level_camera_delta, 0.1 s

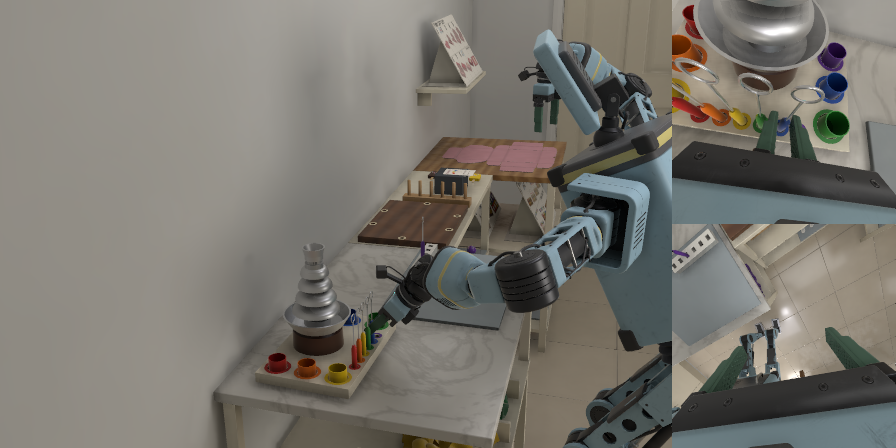R 591 480 2138, 0 100 -1, 58 1 81, 110. L 53 812 1552, -63 73 27, 39 0 92, 18. Base. Camera 1676, -1 34 94, 100 4 0

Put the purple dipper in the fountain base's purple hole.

L523487494500500500505 B500500500
